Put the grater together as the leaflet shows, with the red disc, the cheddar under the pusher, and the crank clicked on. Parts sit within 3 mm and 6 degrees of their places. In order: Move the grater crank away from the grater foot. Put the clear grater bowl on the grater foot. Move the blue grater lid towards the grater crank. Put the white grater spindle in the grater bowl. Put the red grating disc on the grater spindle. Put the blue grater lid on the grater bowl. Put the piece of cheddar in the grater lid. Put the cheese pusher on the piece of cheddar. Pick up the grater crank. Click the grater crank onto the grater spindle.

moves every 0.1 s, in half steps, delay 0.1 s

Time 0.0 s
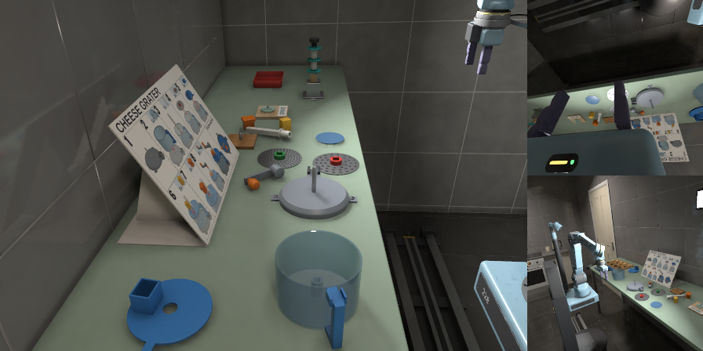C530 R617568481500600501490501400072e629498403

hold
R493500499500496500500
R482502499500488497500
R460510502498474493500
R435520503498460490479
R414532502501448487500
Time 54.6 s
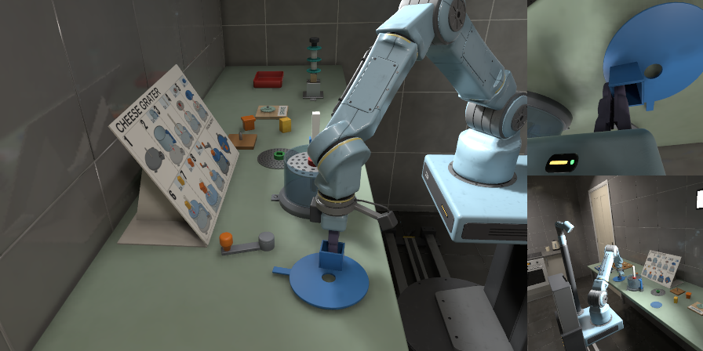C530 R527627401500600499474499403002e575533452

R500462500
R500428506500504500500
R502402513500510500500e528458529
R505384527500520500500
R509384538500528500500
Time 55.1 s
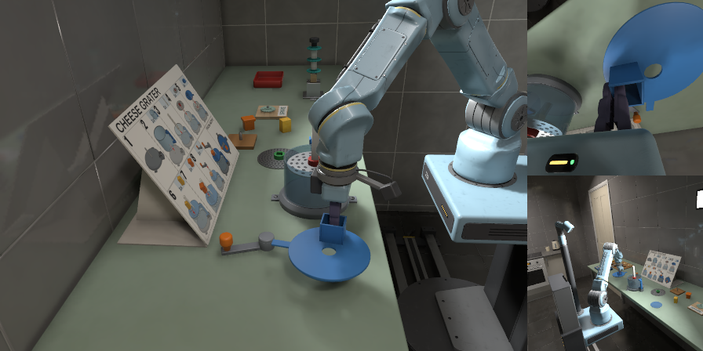C530 R528606404500600500466500406002e581524458

R512388549500538500500
R514396562500548500500
R516404574500556500500
R521410584500564500500
R521428587500568500500
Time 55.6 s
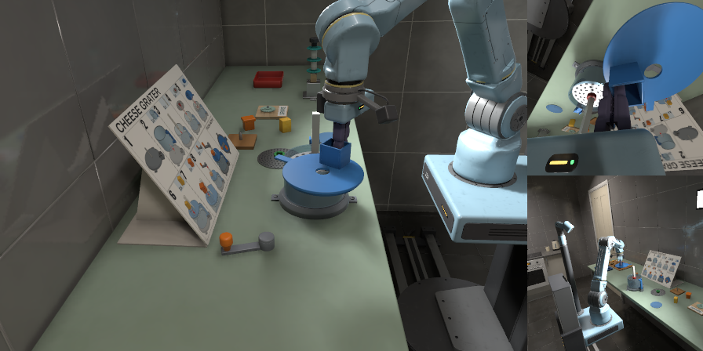C530 R532578422499600499427499431002e596509469

R520440591500570500500
R520452591500570500500
R519464588500568500500
R519484583500564500500
R518498579500560500500
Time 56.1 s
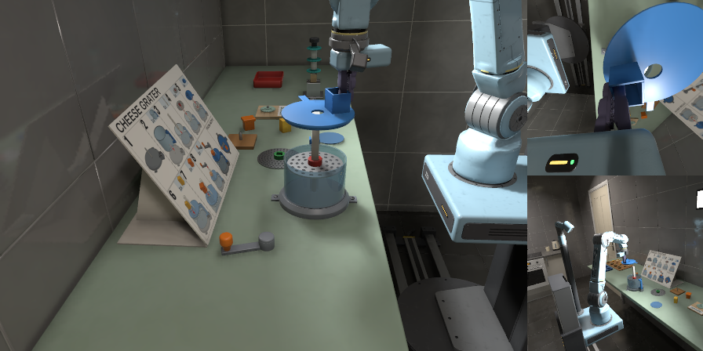C530 R537567446499600500401499489002e610501480

R511514553500540500500
R505522527501520499500
R502516510501508499500
R501504501500502500500
hold
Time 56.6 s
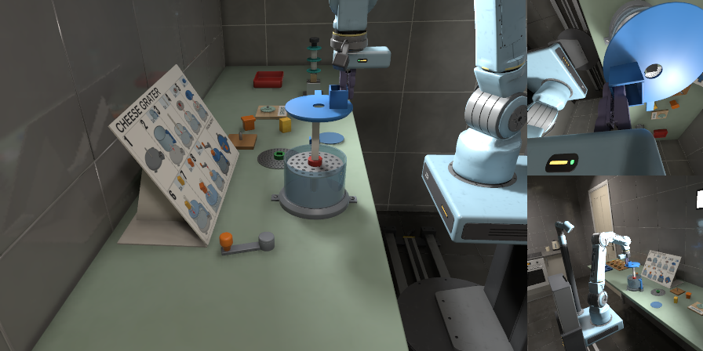C530 R539571454500600500400500510002e612500483

hold
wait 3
R495506509
R491512513
R493516510
R499516504
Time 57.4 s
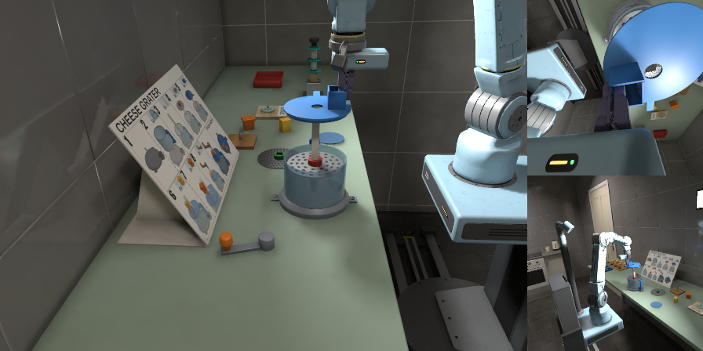C530 R537572456500600500400500510002e611501483

R500516500
R500522500
R500536500
R500552500
R499562499
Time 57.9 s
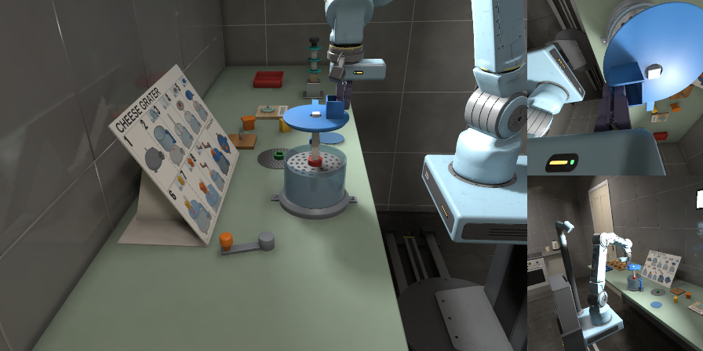C530 R537580456500600500400500510002e609501482

R500566500
R500564500
R500560500
R501546499
R500530500
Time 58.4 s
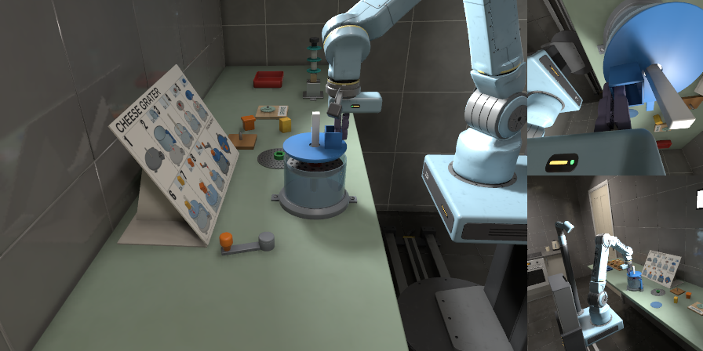C530 R537597456500600500400500510002e603504479

R500518500
R500514500
hold
R501502499
hold
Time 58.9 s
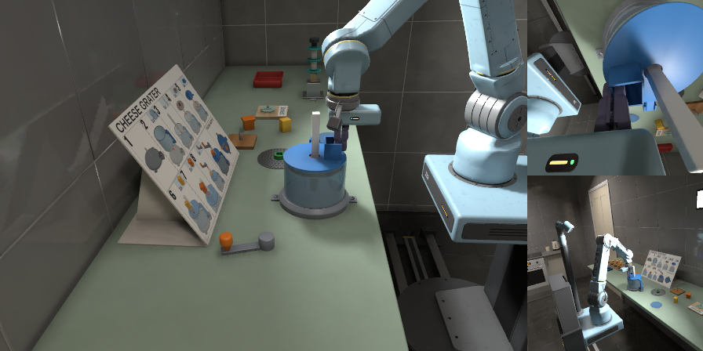C530 R537601455500600500400500510002e601505478

hold
R500502500500500500510
R500502500500500500508
hold
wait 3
R497488500
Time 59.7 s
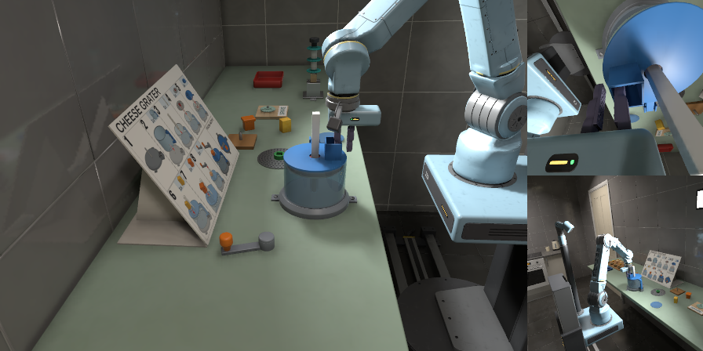C530 R537601455500600500400500510014e601505478

R494476500
R496460502
R498452509499502501500
R494460533496510502500
R489476563492516500500
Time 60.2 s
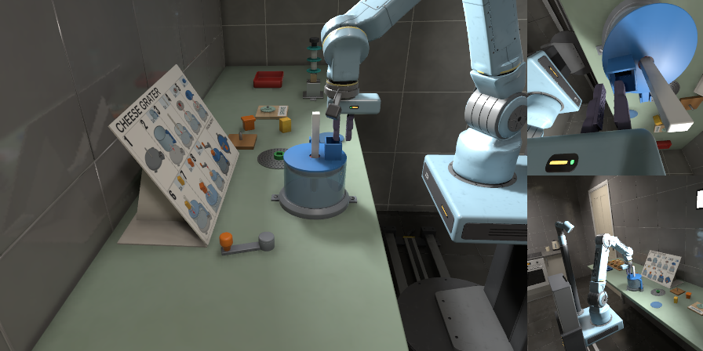C530 R536592457499600499401499511014e605503481

R483492590487524502500
R481502607486528503530
R478510616485530505500
R477514617485530505500
R477518617486532506500
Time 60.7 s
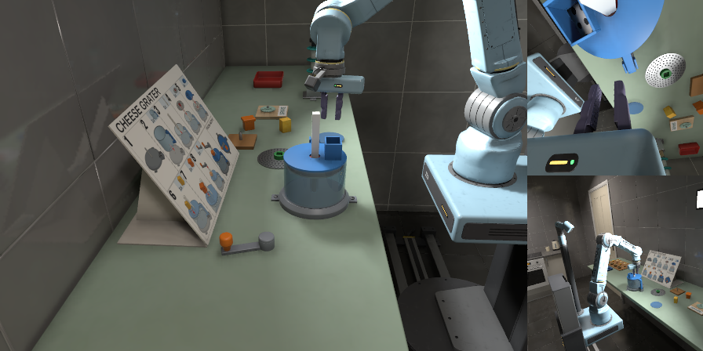C530 R531591483495599487406499535033e604502492

R477520614486530506500
R477522617486530509500
R475522616488530510500
R477524617488532510500
R475526616488530510500
